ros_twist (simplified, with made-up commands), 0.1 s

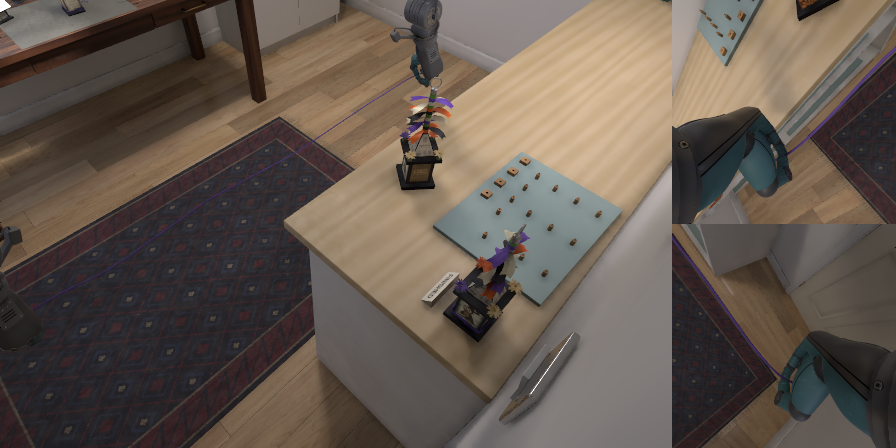R -20 -573 895, -51 -37 -78, 79 16 -59, 0, tips 18 37 106, 19 50 107, 7 45 63, -11 43 55. L -34 581 891, -51 31 -80, -85 -3 53, 0, tips 17 -39 105, 20 -48 106, 7 -45 63, -10 -43 56. Base. Camera 603 -384 1612, -44 44 -79, 70 72 1

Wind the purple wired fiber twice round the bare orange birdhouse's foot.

right_twist: {linear: {x: 0.000, y: 0.000, z: 0.000}, angular: {x: 0.00, y: 0.00, z: 0.00}}
right_gripper: {position: 0.000}
right_thumb: {thumb_x: 0.000, thumb_y: 0.000, thumb_z: 0.000}
right_index: {index_x: 0.000, index_y: 0.000, index_z: 0.000}
right_middle: {middle_x: 0.000, middle_y: 0.000, middle_z: 0.000}
right_ring: {ring_x: 0.000, ring_y: 0.000, ring_z: 0.000}
left_twist: {linear: {x: 0.000, y: 0.000, z: 0.000}, angular: {x: 0.00, y: 0.00, z: 0.00}}
left_gripper: {position: 0.000}
left_thumb: {thumb_x: 0.000, thumb_y: 0.000, thumb_z: 0.000}
left_index: {index_x: 0.000, index_y: 0.000, index_z: 0.000}
left_middle: {middle_x: 0.000, middle_y: 0.000, middle_z: 0.000}
left_ring: {ring_x: 0.000, ring_y: 0.000, ring_z: 0.000}
cmd_vel: {linear: {x: 0.000, y: -0.005}, angular: {z: 0.00}}
